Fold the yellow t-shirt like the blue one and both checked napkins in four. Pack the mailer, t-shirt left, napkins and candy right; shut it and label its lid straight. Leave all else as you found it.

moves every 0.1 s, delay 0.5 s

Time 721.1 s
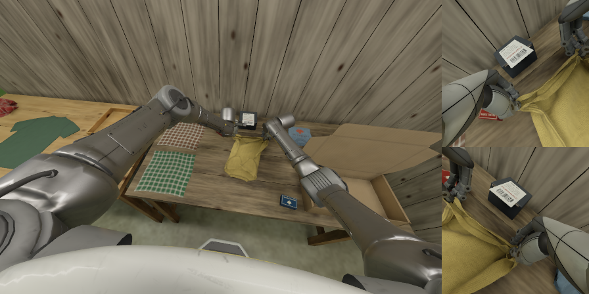C552 R569674400495599486501514599000t519552631i528562636m505558634r488553631e581614295 L519674408501599485474486405000t519448631i526436637m506443635r489446632e459569338 E509552

R503501500500501499500t503528483 L498501499501500501500t500490496
R502500499t503528483 L498499498501500501500t500490496
R500499498501500499500t503528483 Lt501487494i497518493m500505497
Rt503528483 Lt500489496i497516494m500504498
Rt503528483 Lt501485493i496519493m500505497
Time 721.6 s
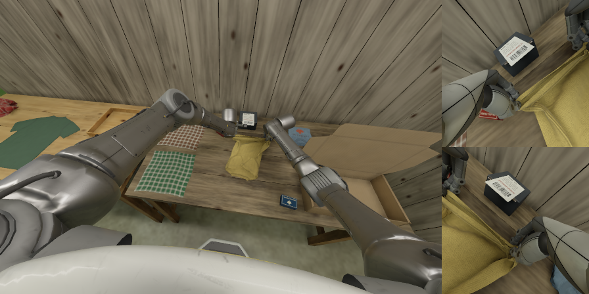C552 R572676401498599486503514599000t519552631i528562636m505558634r488553631e581613295 L519676409498599486476486404000t519448631i526436637m506443635r489446632e461571337 E509552

Rt503528483 Lt502480490i496522491m500507496
R500498501501500500500t503528483 L499498501501500500500t502477487i496524489m500508495
R500497504502501500500t503528483 L499496505503499499500t503473485i494526488m499510495e501511498
R500496506503501499500t503528483 L500495506504499499500t502478488i491521491m499509495e499512497
R500496506504501499500t503528483 L499495506504499499500t501482491i489515494m499508496e500511497
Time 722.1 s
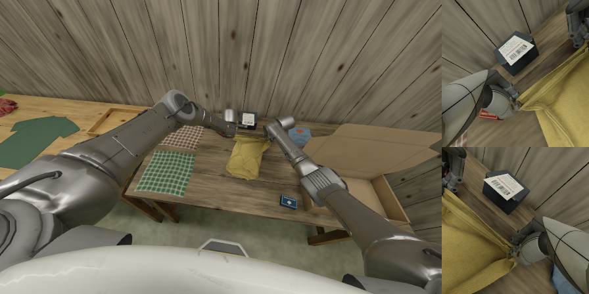C552 R573677401499599486503514599000t519552631i528562636m505558634r488553631e580613295 L518676409497599486476486404000t519448631i526436637m506442635r489446632e462571337 E509552

R500496505504501500500t503528483 L499496506504499499500t502478488i490520491m500509495e503511497
R501497504504501500500t503528483 L499496505504499499500t503475485i492524489m500511495
R500497504504501500500t503528483 L499496504504499499500t503473483i495529487m500511494
R500498504504501500500t503528483 L499496504504499499500t503472483
R500498503504501499500t503528483 L499497502503499499500t503472483
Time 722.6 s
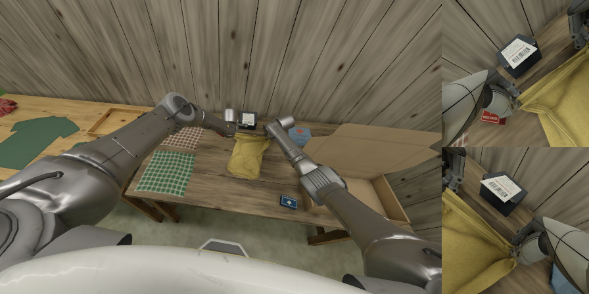C552 R573676403500599490504510599000t519552631i528562636m505558634r488553631e580613296 L519675412498600490477490403000t519446631i530438636m506442635r489446632e461573337 E509552

R500497502504501499500t503528483 L499497501503499499500t503473484
R500497501t502523487i493478490m500492496r500501500 L498497500t502478488i498526489m499509496r500499500
R500498501t500508496i495487495m501496498r500504500 L498498500502500500500t500493497i499518494m500505498r500497500
R500499501t498491503i497498499m501504501r500509500 Lt498511503i501506498m500497500r500492500
Rt498489503m501502501r500506500 L498499499t498512504i502507498m500499500r500495500
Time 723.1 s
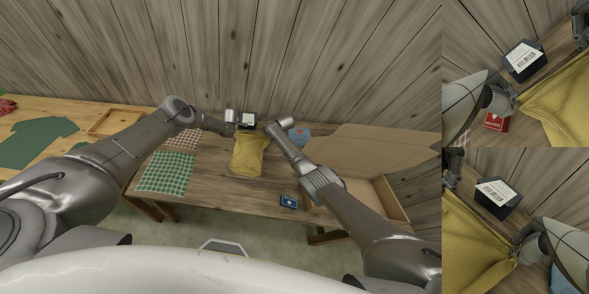C552 R573675407500600497506503600000t519552631i528562636m505558634r488553631e579613296 L519673416499600497478497402000t519446631i524434637m506442635r489446632e461576336 E509552

R500498500t497485503i499500499m501506501r500506500 Lt497516504i500504498m500495501r500494500
R500498501t498491502i499499499m500502500r500501500 L499498499i500502499m500498501r500499500
Rt499494501i500503500m500504500r500503500 Lt499507500i500497499m500496500r500496500
R499497500t500500499i500501500m500501500r500501500 Lt500499499i500498500m500500499r499500500
Rt500498499i500505500m500504500r500505500 L499498498t500500499i500496501m500497500r500497500
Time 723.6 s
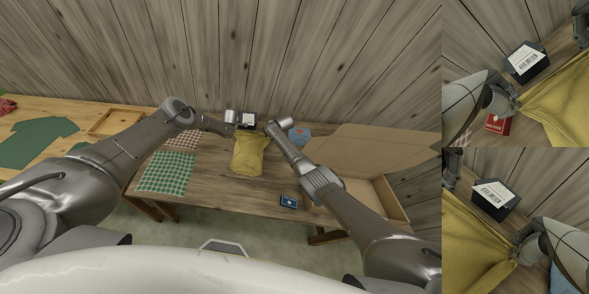C552 R574675408500600499507501600000t518548632i525563636m506560635r488560631e579613296 L519673417500600500479500402000t518452632i525436637m506441635r489441631e460577336 E509552

Rt499497500i500506500m500505500r500506500 Lt499503500i500494501m500494500r500494500
Li500494500
hold
R499498499t500499500
Li500501500
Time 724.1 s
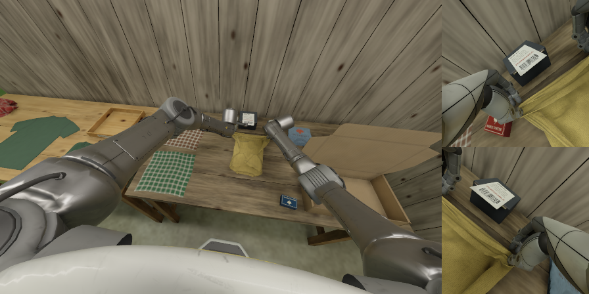C552 R574674409500600499507501600011t516536634i525563635m507564635r488564631e578612297 L519673418500600500479500402010t516463634i525437635m506437635r488437631e461577336 E509552

R499497499t500499500 Lt500501500i500499500
R499496498 L499496497
R500492497 L498492497i500499500
R500488497 L498488496
R499484497 L497486495
R499482497e507496501 L497484495
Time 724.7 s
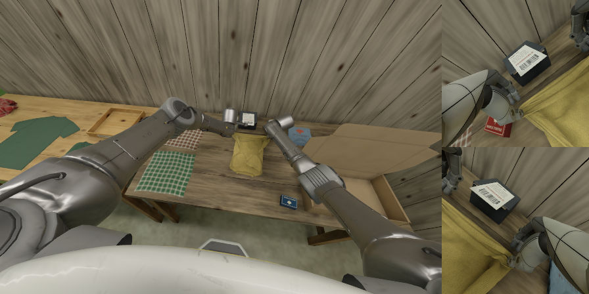C552 R574674410500600499507501600020t516533634i525569635m507569635r488570631e578612297 L519673418500600500479500402020t516467635i525431635m506431635r489431631e461577336 E509552

R499482496 L497484495
R500483495 L497485494
R499486495 L498487494
R499489495 L498489493e499490502
R498491494 L497492492
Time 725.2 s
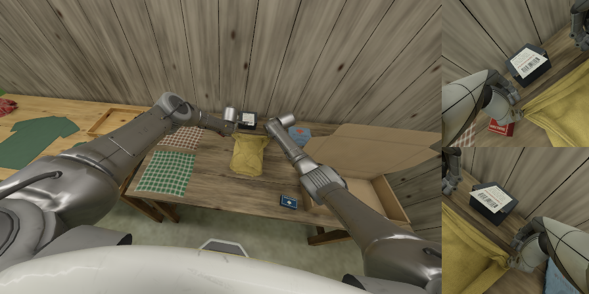C552 R574670409500600499507500600021t515532634i525569635m507569635r488570631e580613296 L519669417500600500479500402021t516468635i525430635m506431635r489431631e458573337 E509552

R498494492500499500500 L497494490500501500500i500501500
R496496488500498500500 L497496487500502500500
R495495484500498500500 L495496485500502500500
R493496481500498500500 L495496481499502500500
R492496478500498500500t500501500i500499500r500499500 L495496478499502500500
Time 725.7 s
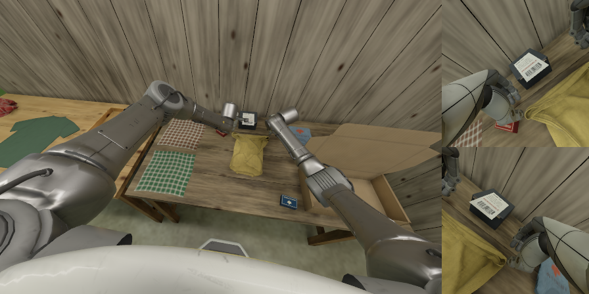C552 R574662407500600500507500600021t515532634i525569635m507569635r488570631e584613294 L518662415500600500479500402021t516468635i525430635m506431635r489431631e453566340 E509552

R491497475 L495496475e487494501
R490497474500498500500i501500500m500499500 L494497474500502500500t500499500r500501500e487494501
R489497473i500499500 L494497473i500501500m500501500e486494500
R489497471499498501500 L495497472499502500500
R489497470499498501500 L495497471499502500500
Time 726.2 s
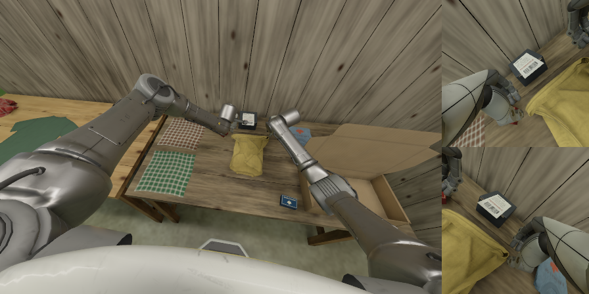C552 R572660401500600500504500600021t515532634i525569635m507569635r488570631e587617289 L517660408500600500476500403020t516468634i525431635m506431635r489431631e447562341 E509552

R489498470500498500500 L494498470499502500500
R489498470500498500500 L494499470e488499499
R489498470499498500500 L494499471500502500500e489498499
R489498471499498500500 L495498473e491499499
R490499473499498500500t500501500 L496499474499502500500t500499500r500501500e492500499
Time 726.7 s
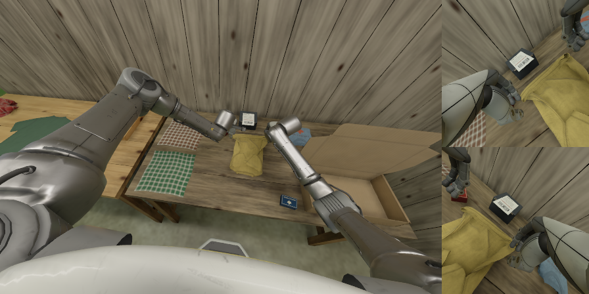C552 R566659387500600500501500600019t516533634i525568635m507568635r488569631e590625278 L514659395500600501473501404019t516467634i525432635m506432635r489431631e438558342 E509552

R490499475499498500500m500499500r500499500 L496499475499502500500i500501500m500501500e493500499
R491499476499498500500 L496499477500502500500e494501499
R492499478500498501500 L497499480500502500500e495502499
R492500480 L497501481499501499500e495502499
R493502481499499502500 L497501482499501498500e492505498
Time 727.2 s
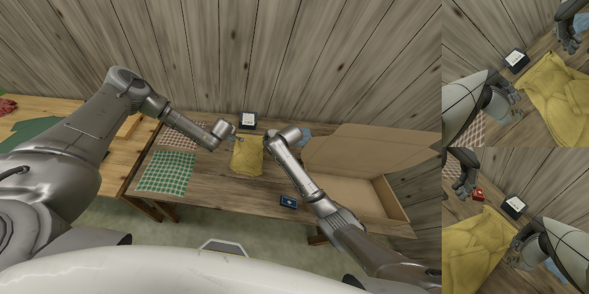C552 R561658371500600500498500600019t516533634i525568635m507568635r488569631e592631266 L511658380500600501470501405018t516467634i525432635m506432635r489432631e430557342 E509552

R493502482499499502500 L498502483499501498500e493506498
R493503482500499502500 L497503483499501498500
R493503482500499502500 L498503483499501498500
R494504482499499502500 L498504484499501498500
R495505483499499502500 L499505484499502498500
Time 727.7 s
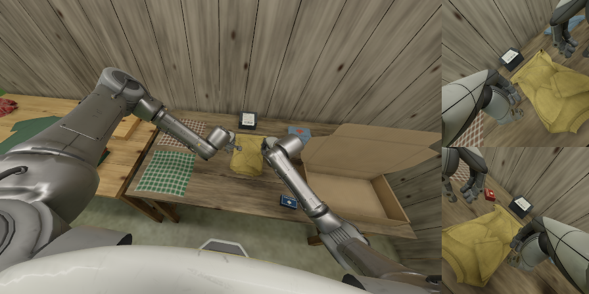C552 R556658359500600500494500600017t516534634i525568635m507567635r488568631e592635257 L510658368501600500467500406016t516466634i525433635m506433635r489432631e426558341 E509552

R495505484500498502500 L499506485
R494506484500498502500 L499506485499501499500e497508498
R494506484500499502500 L499506486499501498500e497507498
R495506485500499502500 L499506487499501498500e497507498
R496504489 L499504490
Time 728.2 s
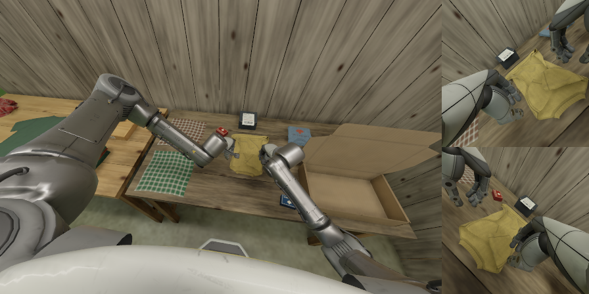C552 R552660350496600499493500600017t516534634i525568635m507567635r488568631e592637249 L509660359505600499465500406016t516466634i525433635m506433635r489432631e422562340 E509552

L499502495
R499500499
hold
hold
hold
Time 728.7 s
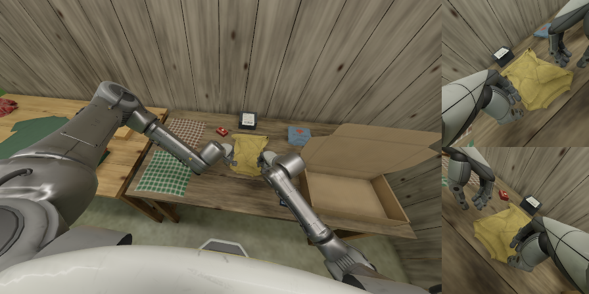C552 R549663342492600499490500599017t516534634i525568635m507567635r488568631e592639241 L509663352508600497463500407016t516466634i525433635m506433635r489432631e420566339 E509552

R500499499
R500499500
hold
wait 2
R500501503 L503500502500501499500
R500503507500499500500 L507502505
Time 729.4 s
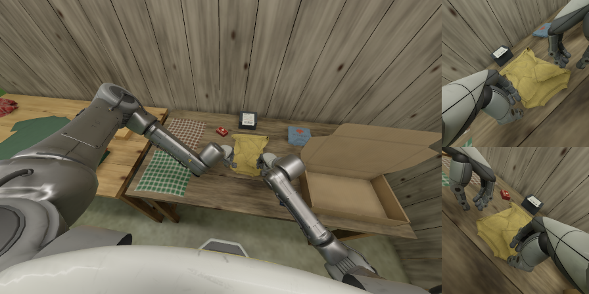C552 R549664340492600499490500599017t516534634i525568635m507567635r488568631e592640240 L508664351508600497463500407016t516466634i525433635m506433635r489432631e420567338 E509552

R500504510 L510504507501501500500
R500505510500499501500 L511505508
R500507510 L510506508500502500500
R500507510501499500500 L509507507
R500508509501498500500 L507509505e510507500
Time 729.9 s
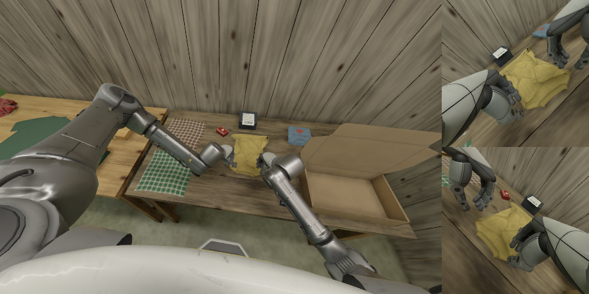C552 R549664342492600499489500599017t516534634i525568635m507567635r488568631e592640241 L509664352508600496462500408016t516466634i525433635m506433635r489432631e420567339 E509552

R501509506 L505510504501501500500e509506500
R501510505 L504510503
R501511504 L504510502
R501510503 L503510502
R501509502 L501509501
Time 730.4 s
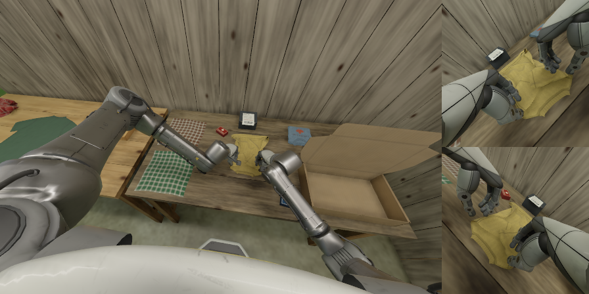C552 R549668348491600499487500599017t516534634i525568635m507567635r488568631e591639245 L515668356508600496460500408016t516466634i525433635m506433635r489432631e425570339 E509552

R500508501 L500508500
R500507500 L500507500
R500504500 L500504499
hold
hold
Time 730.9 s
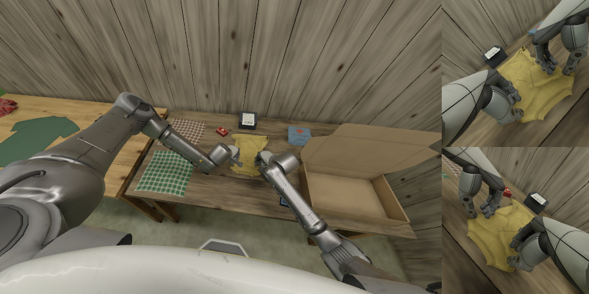C552 R550674351491600499486500599017t516534634i525568635m507567635r488568631e591639246 L517674358508600497459500409016t516466634i525433635m506433635r489432631e428574338 E509552

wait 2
R500500499
L499500499
R500501499
L500500499
R500501499
hold
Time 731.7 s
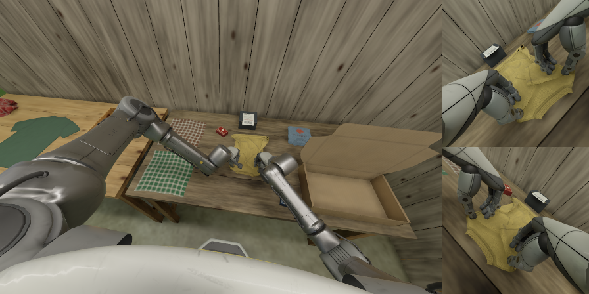C552 R550677351491600499486500599017t516534634i525568635m507567635r488568631e590639246 L517677358508600497459500409016t516466634i525433635m506433635r489432631e429577337 E509552

hold
R499499498 L499500498
R499500495 L499500496
R499500493 L499500493
R499500492 L499500491
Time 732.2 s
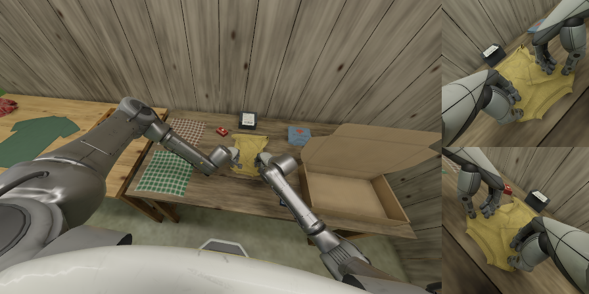C552 R550678351491600499486500599017t516534634i525568635m507567635r488568631e590639245 L517677358508600497459500409016t516466634i525433635m506433635r489432631e429577337 E509552

R499500491 L499500490
R499500491 L499500490
R499500490 L498500490
R499500489 L498500489
R498500489 L499500488
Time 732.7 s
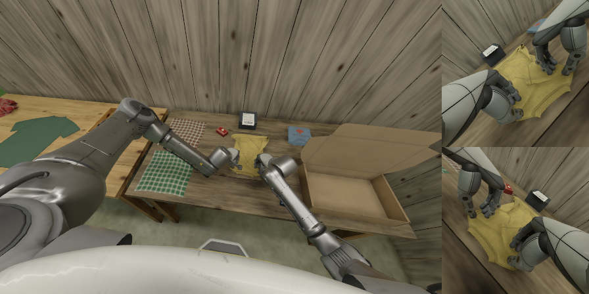C552 R550678349491600499486500599017t516534634i525568635m507567635r488568631e590639244 L517678356508600497459501409016t516466634i525433635m506433635r489432631e429578337 E509552

R498500488 L499500488
R499501487 L498501487
R499500487 L498500486
R498500487 L498500486
R498501486 L499500486
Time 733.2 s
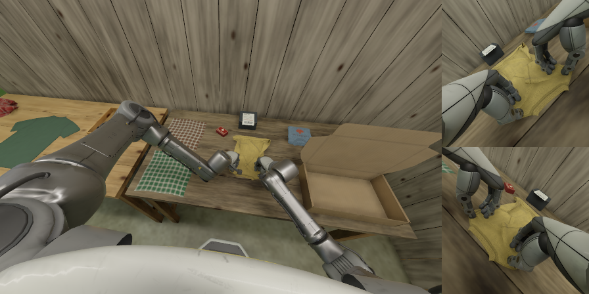C552 R549679344491600499486500599017t516534634i525568635m507567635r488568631e591640240 L516678351508600497459501409016t516466634i525433635m506433635r489432631e427580336 E509552

R498501486m499501501 L498500486
R498501486 L498500485
R498500486 L498500485
R498501486 L499501485
R499502485m501500500 L499501485
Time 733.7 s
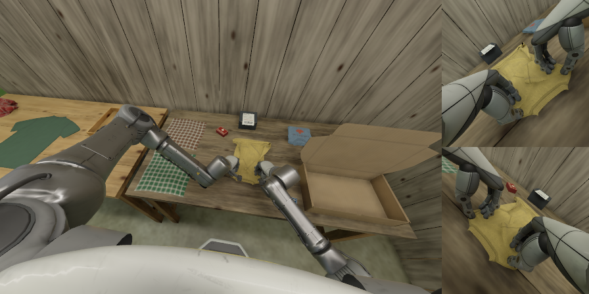C552 R549679338491600499487499599017t516534634i525568635m507567635r488568631e591641234 L516678345508600497459501409016t516466634i525433635m506433635r489432631e426583335 E509552

R498501485 L498501486
R498501486 L498502486
R499501487 L498502485
R499501487r501500500 L498502486m501500501
R499501487 L499501486
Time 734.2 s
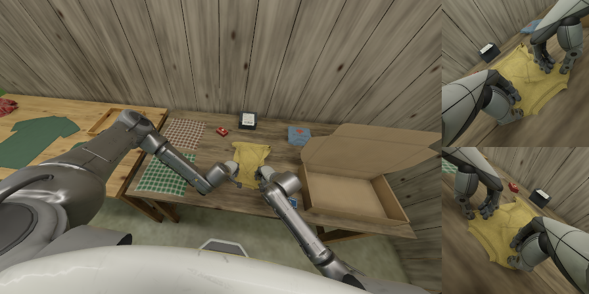C552 R548679331491600500487499599017t516534635i525568635m506568636r488568631e590641227 L515679337508600497459501409016t516466634i525433635m506433635r489432631e425586334 E509552

R499501488 L499501486
R499501488 L499501487m500499501
R499501488r499500500 L498501489
R498501489 L499501489
R498501490 L499501489
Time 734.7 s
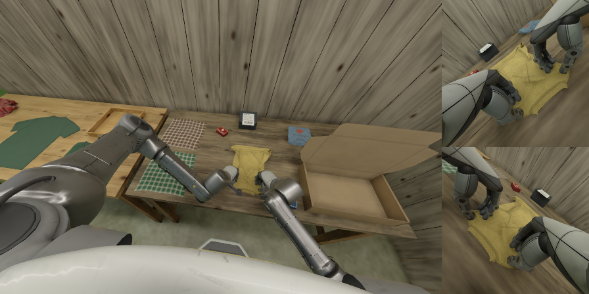C552 R547679324491600499486499599017t516534635i525568635m507567635r489568631e590642221 L514679330508600497459501409016t516466634i525433635m507433635r489433631e424589332 E509552

R499501491 L499501490
R499502492 L499501491
R499501492 L499501492m499499501
R499501494m500500501 L499501494
L500501496
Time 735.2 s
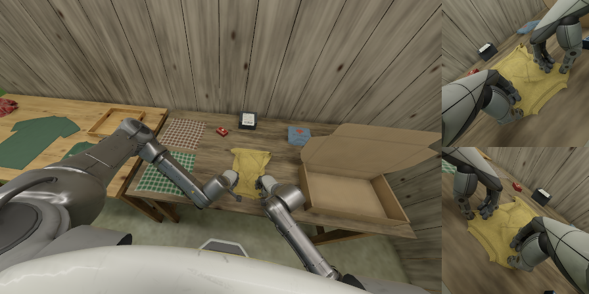C552 R547679319491600499487499599017t516534635i525568635m507567635r488568631e590641215 L514679324508600497459501409017t516466635i525433635m507433635r489433631e424592331 E509552

hold
hold
Rm499500500r501500500 Lm501500500
hold
hold
